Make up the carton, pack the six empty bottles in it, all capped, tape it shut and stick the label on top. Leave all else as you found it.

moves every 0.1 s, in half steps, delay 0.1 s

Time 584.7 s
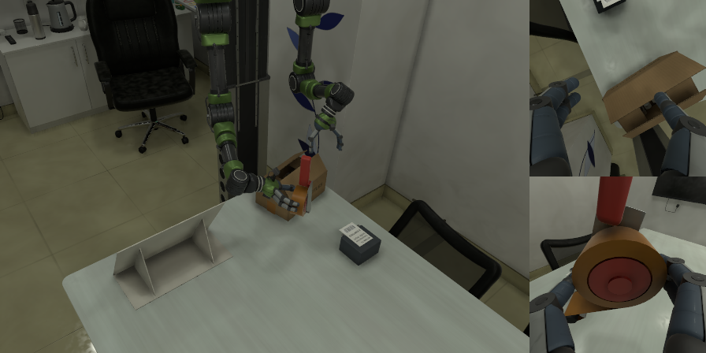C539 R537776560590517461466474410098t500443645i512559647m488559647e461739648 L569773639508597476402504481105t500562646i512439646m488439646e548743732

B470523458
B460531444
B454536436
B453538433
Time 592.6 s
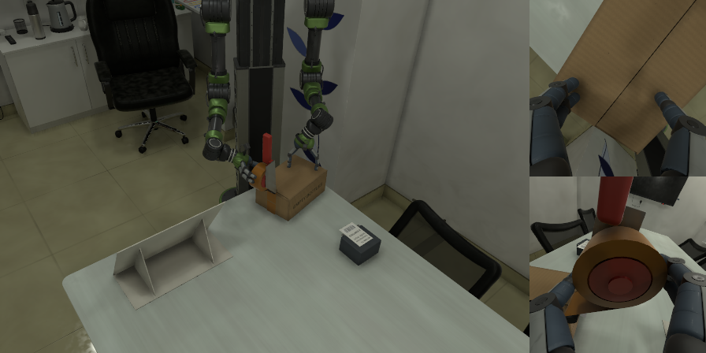C539 R504787608572515432440465428098t500444645i512559647m488559647e453752717 L550811658500596474401503513106t500562646i512439646m488438646e561752756

R518492524494500505500 Lm500510502
R514494519496500502500
hold
Lt500499501m500510502
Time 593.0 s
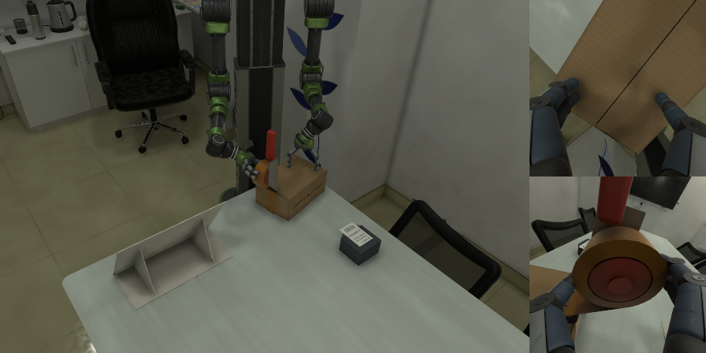C539 R506786611572514432441462429098t500444645i512559647m488559647e453753721 L550811658500596474401504513106t500563645i512439646m488439647e561752756

hold
R500498502
Lt500498501m500510502
R500500502
R500502502 Lt500498501m500511502
R500504502
hold
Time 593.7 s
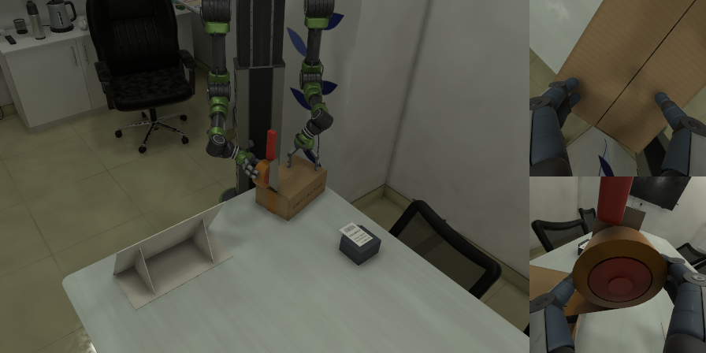C539 R506786611572514432441462429098t500444645i512559647m488559647e453753721 L550811658500596474401503514106t500562645i512439646m488439647e561752756

Lt500498501
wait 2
R512500517496500504500 L498498504
R523500532493500507500 L498486504502500500500m500510502
R532498541491500509500 L500478500508494499500
